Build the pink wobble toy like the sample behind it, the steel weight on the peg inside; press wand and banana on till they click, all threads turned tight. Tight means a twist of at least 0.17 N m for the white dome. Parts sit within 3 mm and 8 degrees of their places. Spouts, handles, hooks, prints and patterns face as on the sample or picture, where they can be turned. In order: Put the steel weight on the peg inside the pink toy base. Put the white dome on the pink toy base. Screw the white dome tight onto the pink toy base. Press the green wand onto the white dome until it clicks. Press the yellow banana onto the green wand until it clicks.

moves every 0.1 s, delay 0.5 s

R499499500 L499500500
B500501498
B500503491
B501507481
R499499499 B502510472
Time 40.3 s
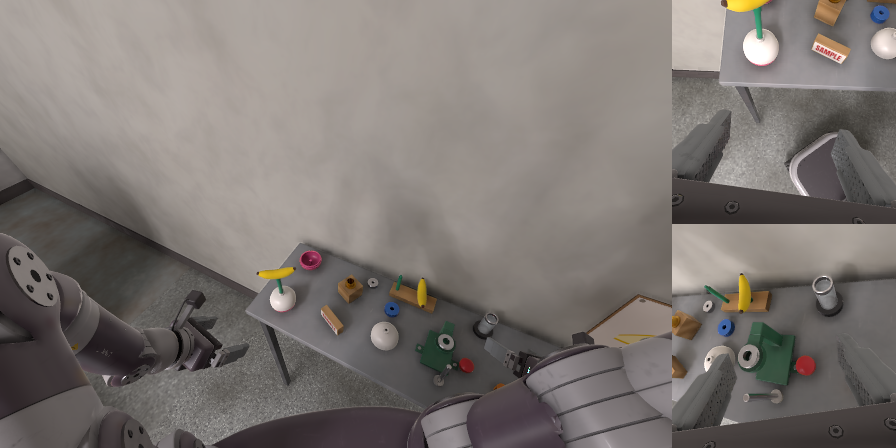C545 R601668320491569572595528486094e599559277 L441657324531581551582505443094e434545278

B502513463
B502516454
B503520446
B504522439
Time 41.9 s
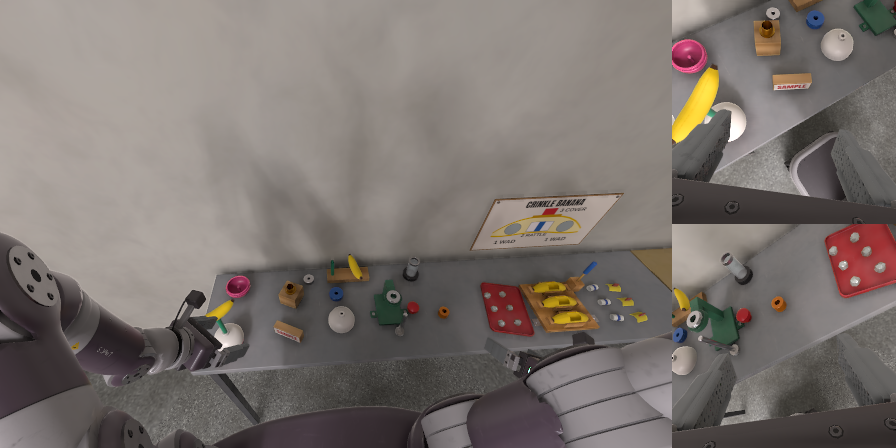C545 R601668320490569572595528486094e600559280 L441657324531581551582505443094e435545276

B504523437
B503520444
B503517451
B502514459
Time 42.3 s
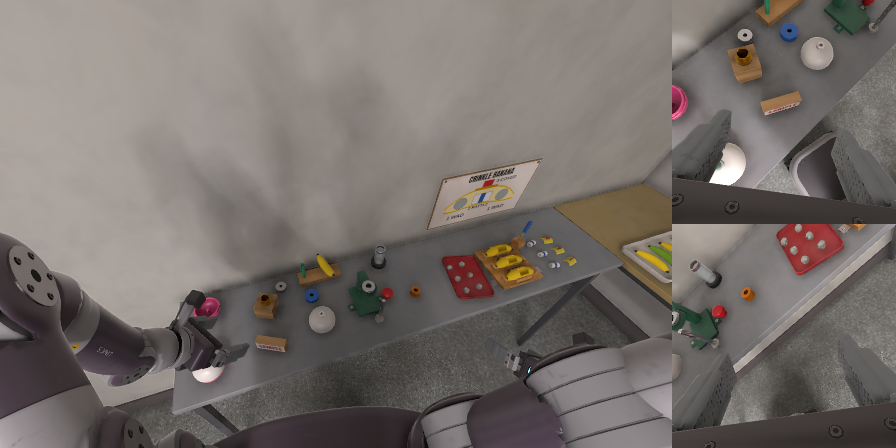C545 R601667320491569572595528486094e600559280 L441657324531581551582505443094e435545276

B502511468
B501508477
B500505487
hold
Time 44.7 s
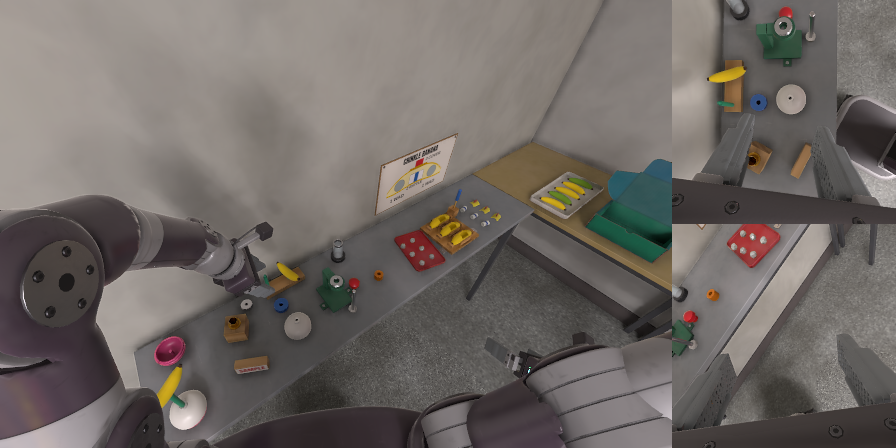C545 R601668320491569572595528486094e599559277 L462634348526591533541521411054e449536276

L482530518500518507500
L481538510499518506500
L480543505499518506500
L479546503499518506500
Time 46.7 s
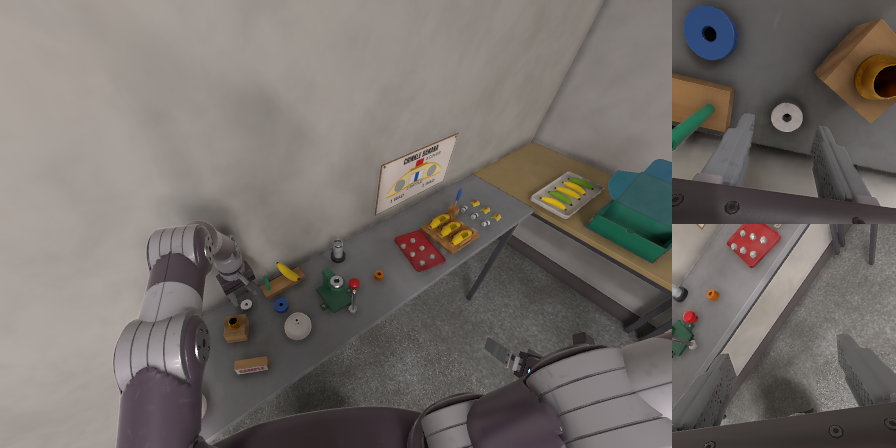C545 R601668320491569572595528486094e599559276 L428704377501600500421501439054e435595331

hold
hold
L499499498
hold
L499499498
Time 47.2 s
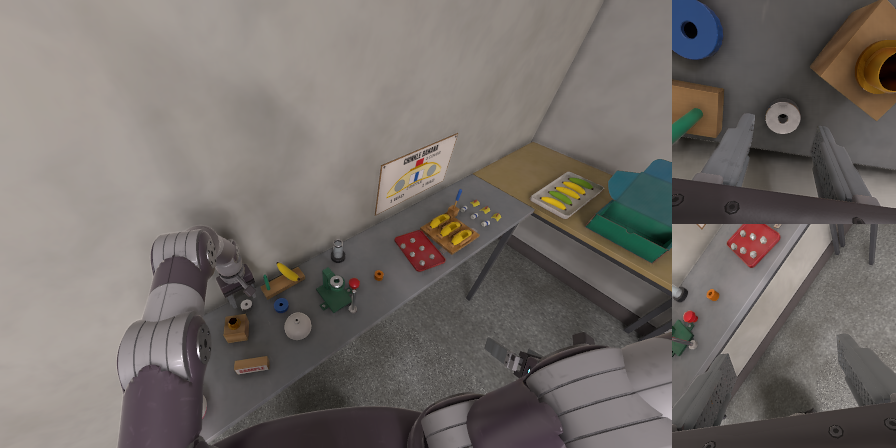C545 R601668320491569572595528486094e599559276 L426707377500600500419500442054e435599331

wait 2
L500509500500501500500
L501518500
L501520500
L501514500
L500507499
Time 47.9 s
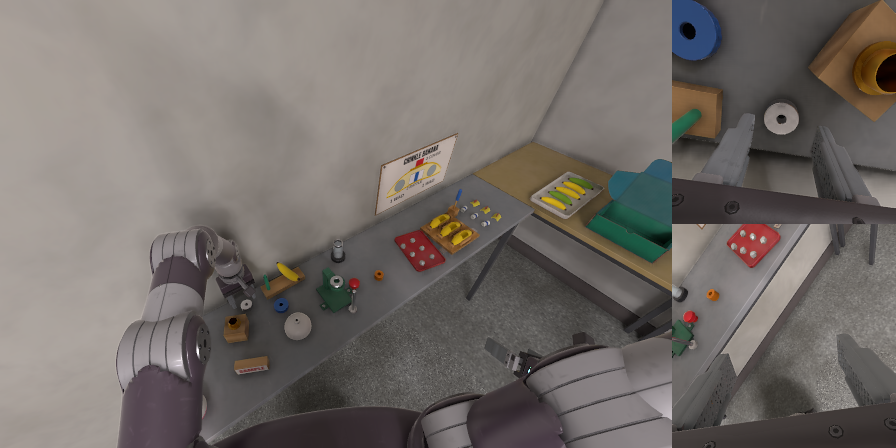C545 R601668320491569572595528486094e599559276 L426707377500600500419500442054e435599331

L500502499
hold
L500499499500500500472
L499499499
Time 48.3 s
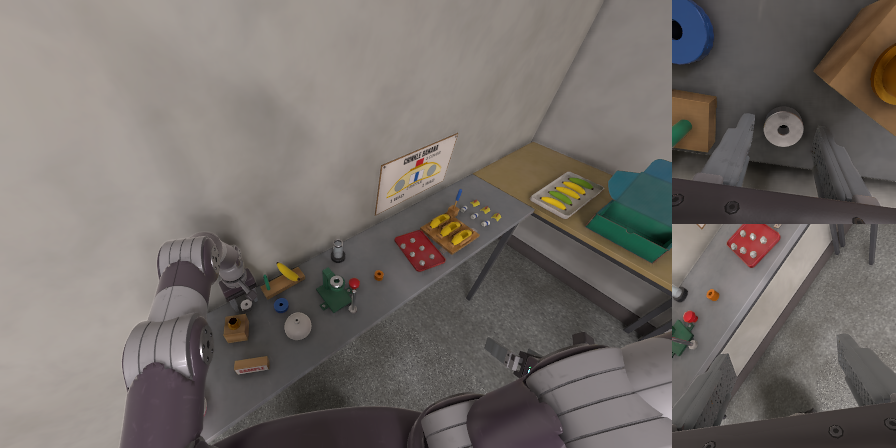C545 R601668320491569572595528486094e599559276 L427714377500600499418500442054e435604332

hold
hold
hold
hold
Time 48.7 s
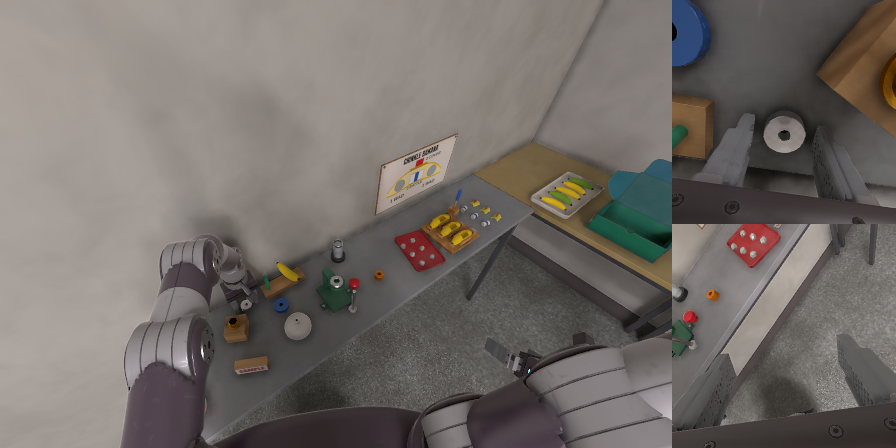C545 R601668320491569572595528486094e599559276 L427715377500600500418500442054e435606333

L500493499
L500485499
L499472500
L499462499
L498453498
L496451495
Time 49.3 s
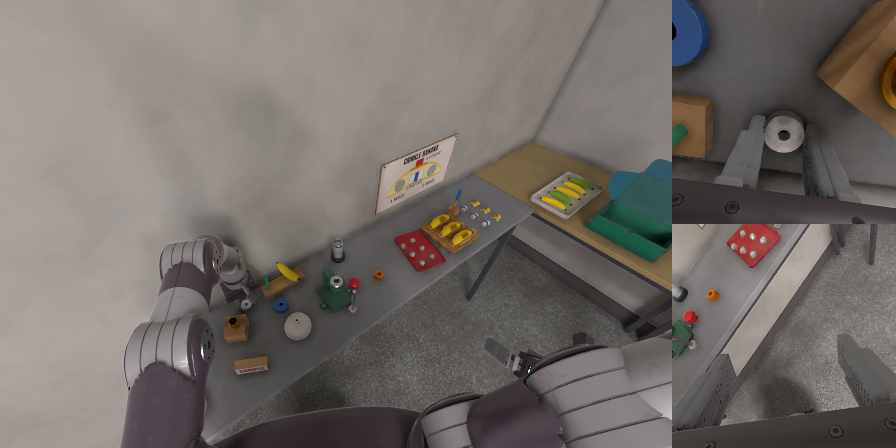C545 R601668320491569572595528486094e599559276 L427715377500600500418500442036e435606332

L489457484
L482467472
L476481462
L473492457
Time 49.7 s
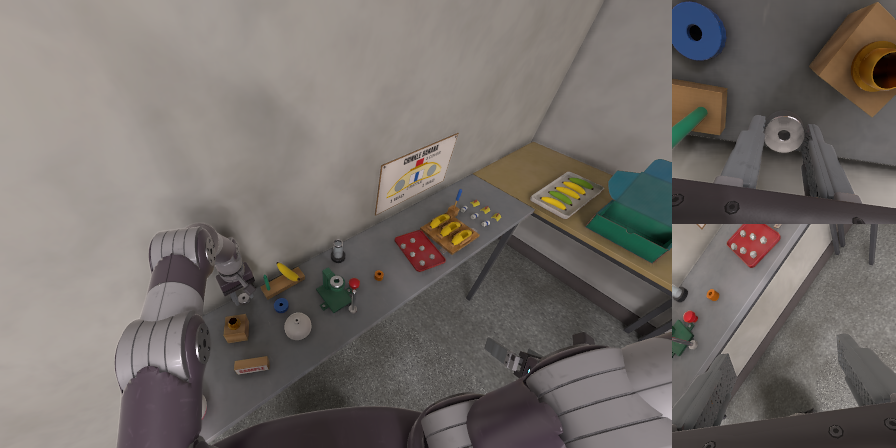C545 R601668320491569572595528486094e599559276 L427703377500600500418500442036e435597331

L471498455
L471499455500500500500
L469502457
L467506461
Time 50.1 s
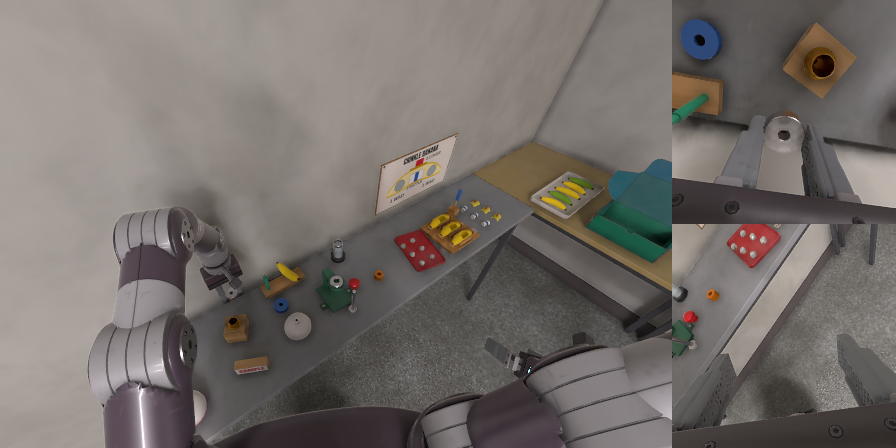C545 R601668320490569572595528486094e599559276 L423688371500600500418500442036e433580325

L463513468
L460521476500499500500
L458526485
L459528491
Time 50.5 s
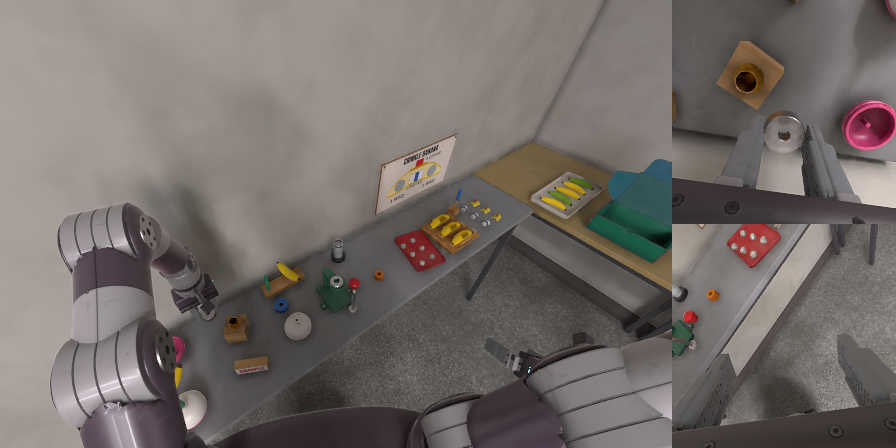C545 R601668320490569572595528486094e599559276 L410686351500600501418501442036e425572317

L466525495
L475519497
L486510498
L494503498
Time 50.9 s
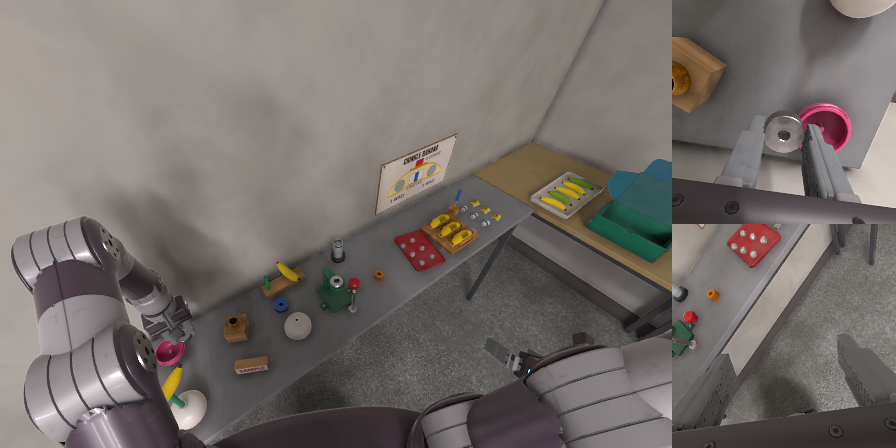C545 R601668320490569572595528486094e599559277 L394693340501600501419501442036e414574312

hold
hold
hold
L497504501499500499500
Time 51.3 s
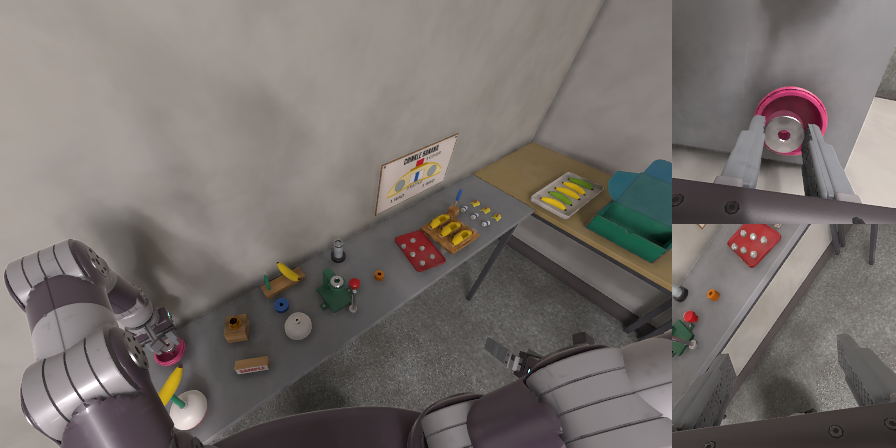C545 R601667320491569572595528486094e599559276 L382703338500600500419501442036e404585311

L495509502498500499500
L497511500
L499508500
hold
L500500499
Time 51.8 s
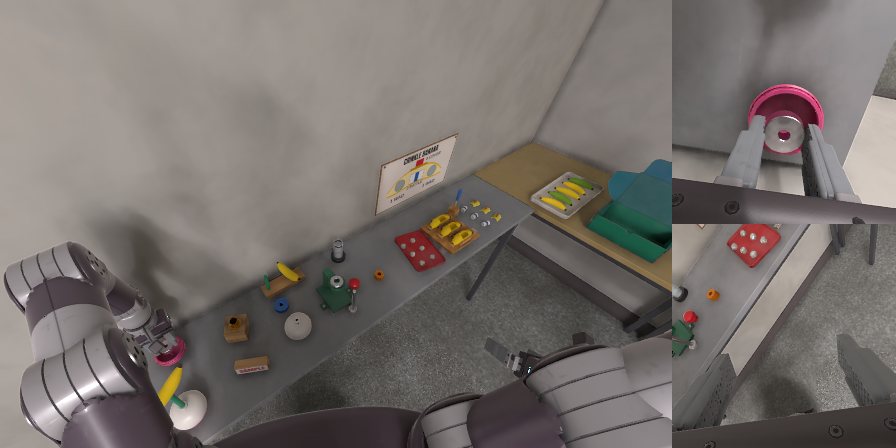C545 R601668320491569572595528486094e599559276 L381703338500600500419500442036e403586311

hold
hold
hold
L501500499
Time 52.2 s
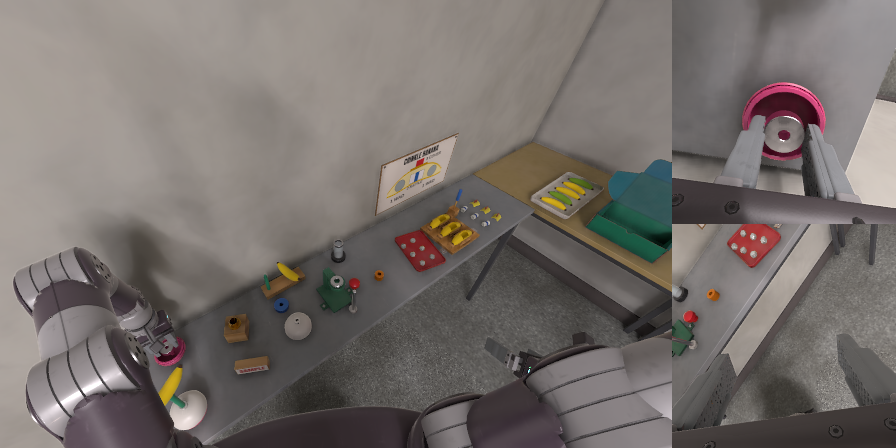C545 R601667320491569572595528486094e599559276 L380707338501600498419500442036e402591312

L501501499
L501502498
L500503499
L500504499
L500505499
L500505499
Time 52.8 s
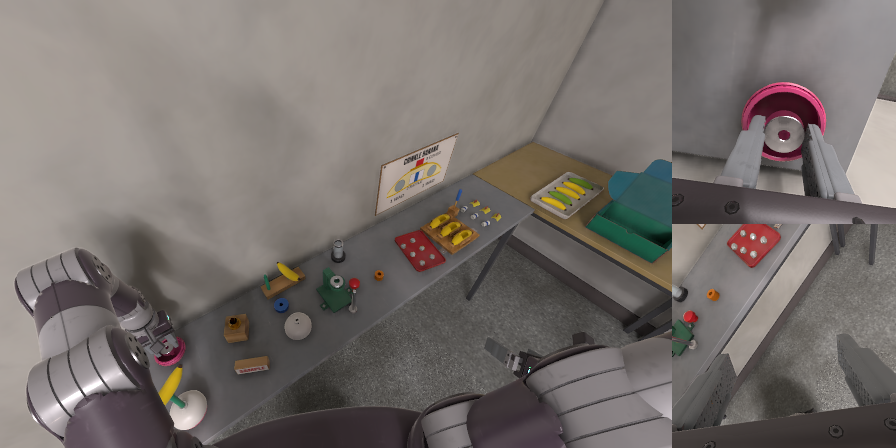C545 R601667320491569572595528486094e599559276 L380708338501600499419500442036e402591312

L500504500
L500504500
L500504499
L500504499
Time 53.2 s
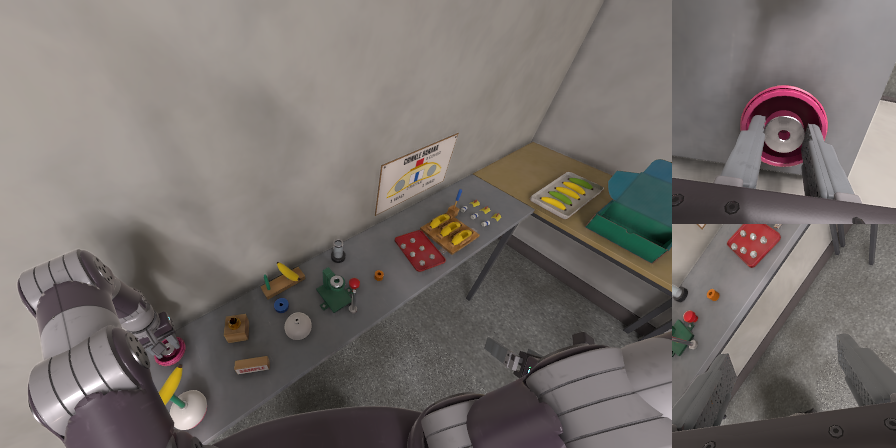C545 R601668320491569572595528486094e599559276 L380709338501600498419500442036e402592312

L500504499
L500505499
L500504499
L500502499
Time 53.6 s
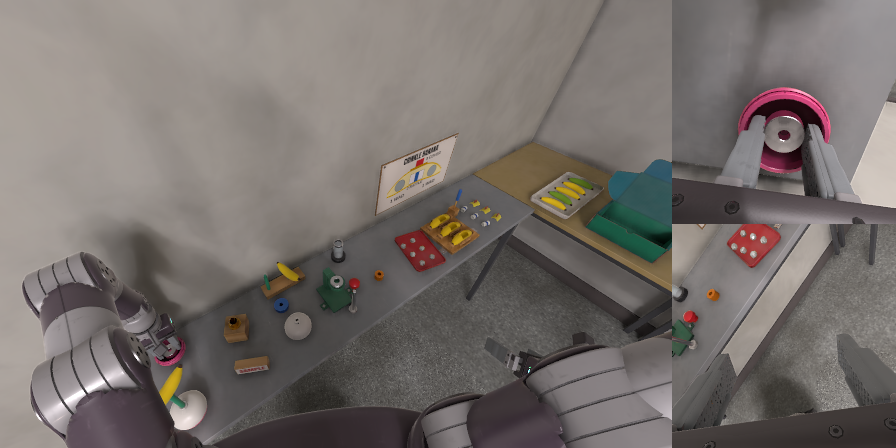C545 R601668320491569572595528486094e599559276 L380712338501600498419500442036e401594313

L500499499
hold
hold
hold
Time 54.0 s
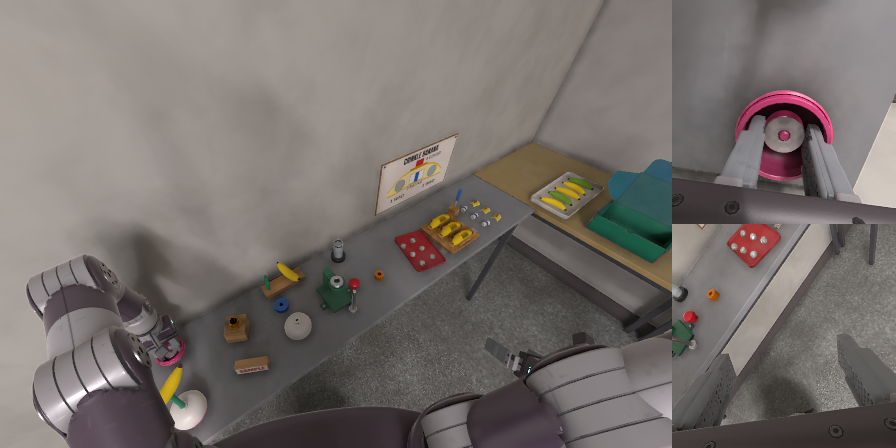C545 R601668320491569572595528486094e599559276 L380714338501600498419500442036e401596313

hold
hold
hold
L500499500500500500510
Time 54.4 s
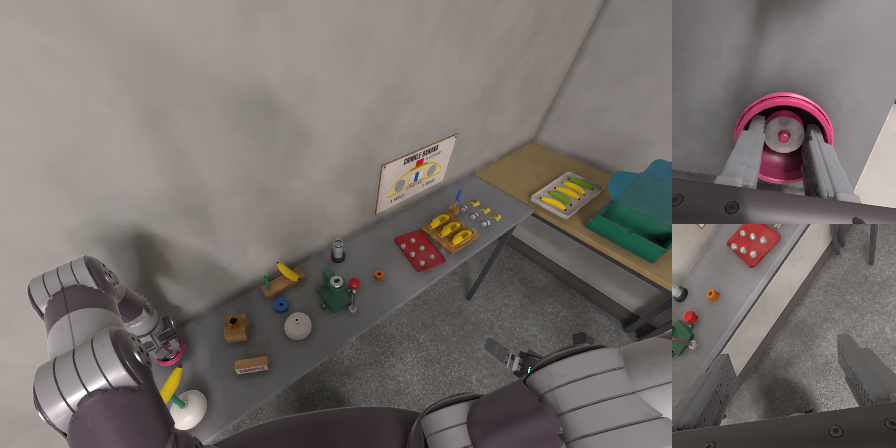C545 R601668320491569572595528486094e599559276 L380714338501600498419500442036e401597313

L500499500500500500503
L501497499
L501492499
L500485499
L500475499
L500469499
L500478500
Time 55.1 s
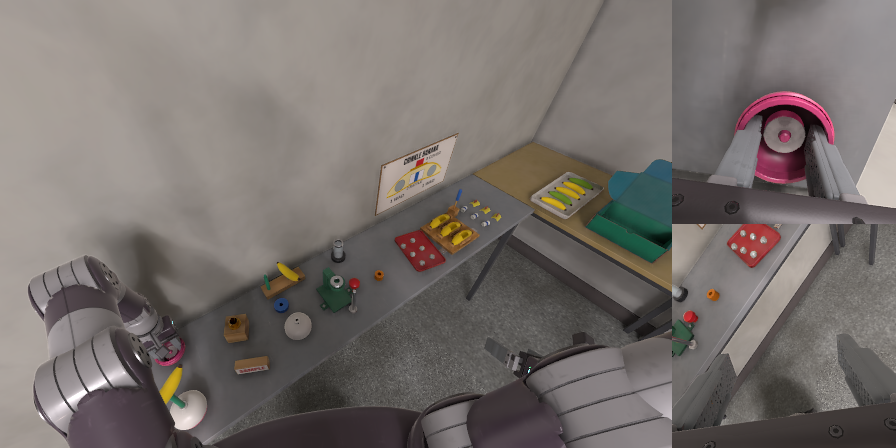C545 R601668320491569572595528486094e599559276 L380714338501600498419500442039e401597313

hold
hold
hold
hold
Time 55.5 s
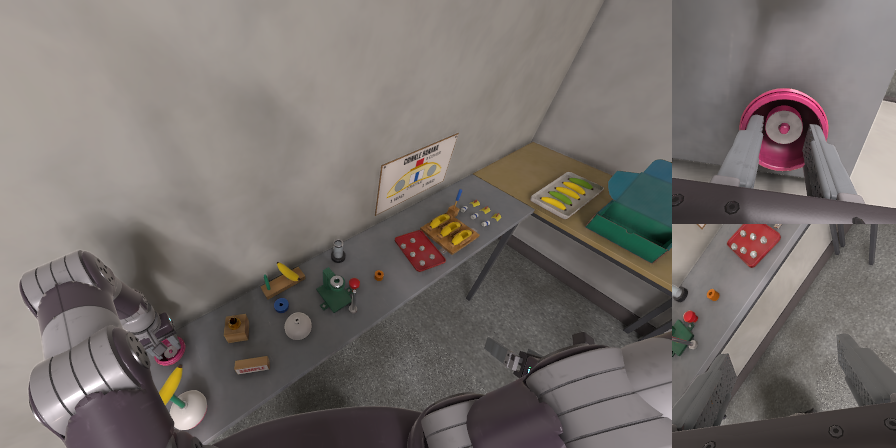C545 R601668320491569572595528486094e599559276 L380708338501600498419500442039e402591312

L510490502500497500500
L522481504500494500500
L533474507500491501500
L539471508500489501500
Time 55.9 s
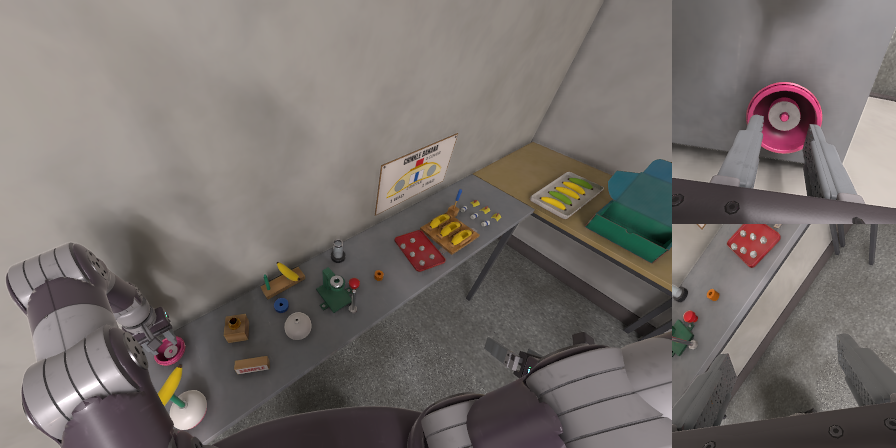C545 R601668320491569572595528486094e599559277 L380703338501600499419500442039e403587311

L542472509500489500500
L545476510500488500500
L547482511500488500500
L549488511500488500500
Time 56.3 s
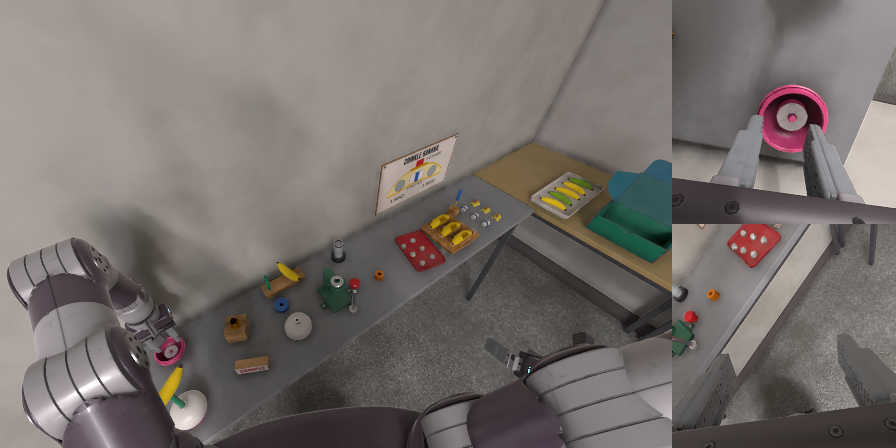C545 R601667320491569572595528486094e599559276 L385699339501600499421500438039e406583312

L550494511500488500500
L550497511500488499500
L551499512500488499500
L551500511500488500500
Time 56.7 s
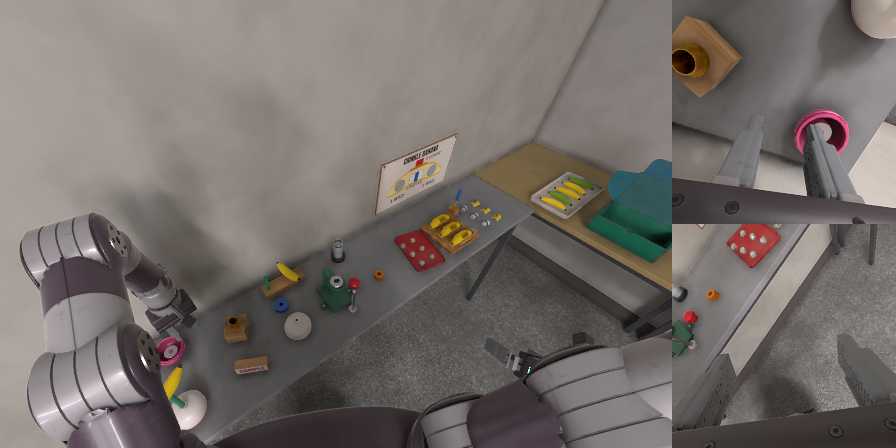C545 R601668320491569572595528486094e599559276 L399690343500600499430499428039e418572313

L551503511500489500500
L550506511501489499500
L549511511501488499500
L548515511501488500500
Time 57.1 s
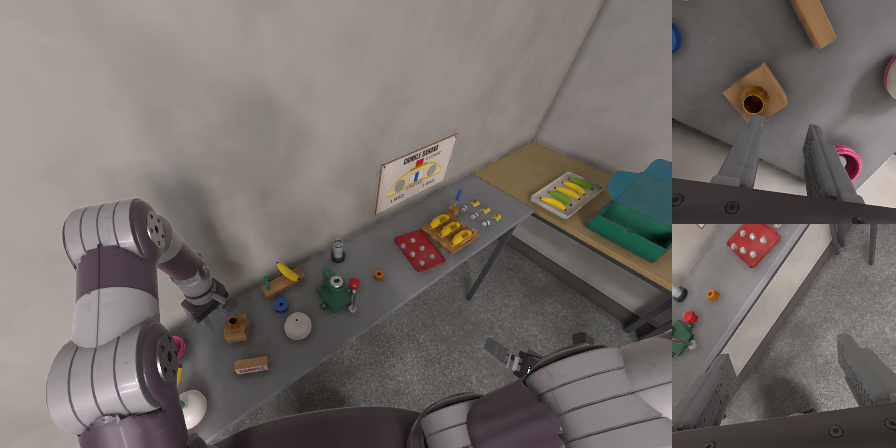C545 R601668320491569572595528486094e599559276 L422685348499600499446499416039e432568316

L546520511501488500500
L543523510501488499500
L536521507501490499500
L526516505501493499500
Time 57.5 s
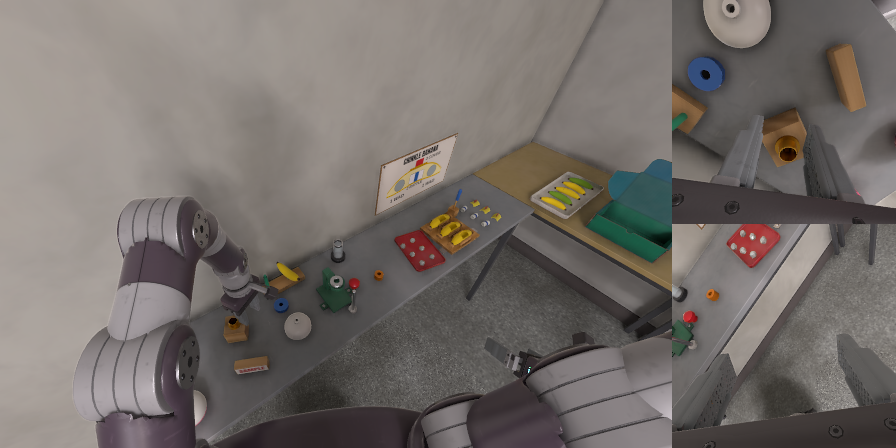C545 R601668320491569572595528486094e599559276 L444686353499600499460499408039e446570319

L514509503
L505503501
hold
hold
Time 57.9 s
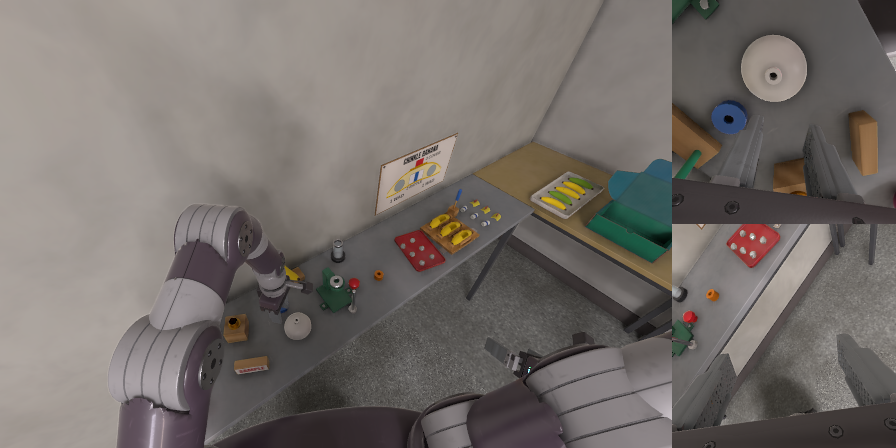C545 R601668320491569572595528486094e599559276 L463694358499600499477499403039e459578323

hold
L500511499500499500500
L501523498
L501524498
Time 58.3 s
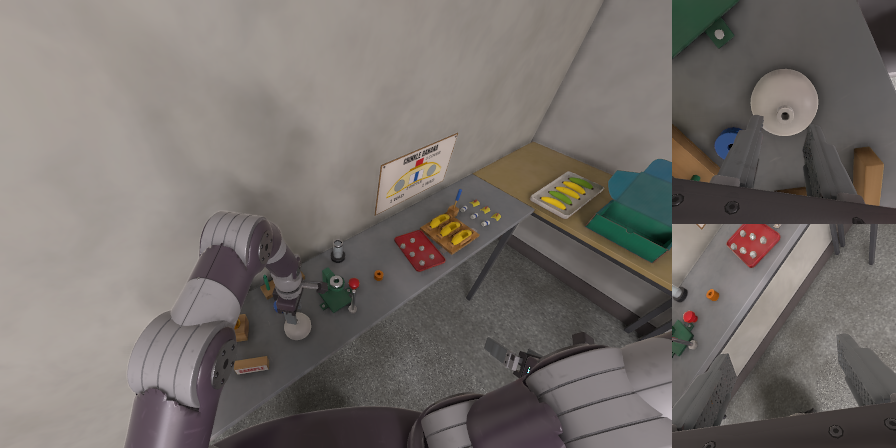C545 R600668320491569572595528486094e598559276 L471699360500600500483500401039e463582325

L500517499
L499508500
hold
hold
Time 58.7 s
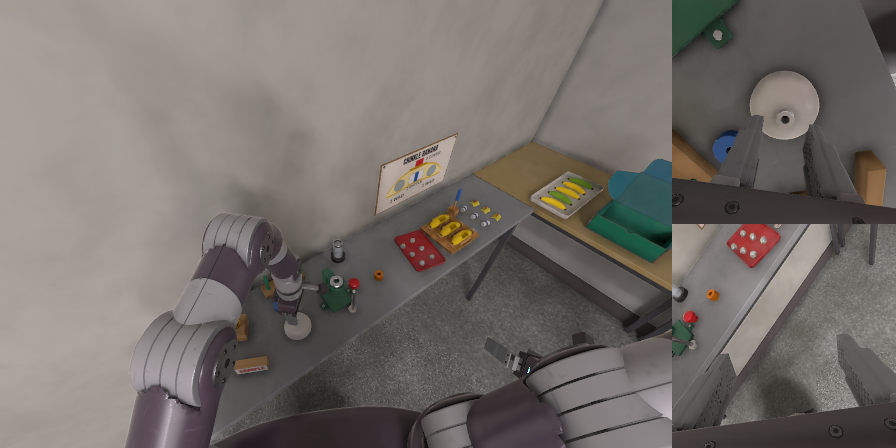C545 R601668320491569572595528486094e599559276 L471702360500600500483500401039e464583326

L499499499500500500461
hold
hold
hold
